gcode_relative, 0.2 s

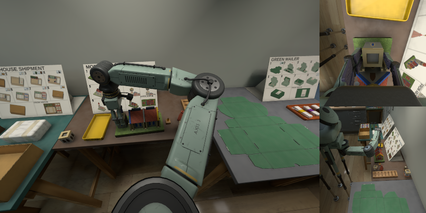R 627 163 927, 0 0 -100, 100 5 0, 58. Base. Head -5 43. Camera 239 -7 1346, 73 -7 -68, -9 -100 0

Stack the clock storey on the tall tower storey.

G91 G1 X0.0 Y-0.1 Z16.1
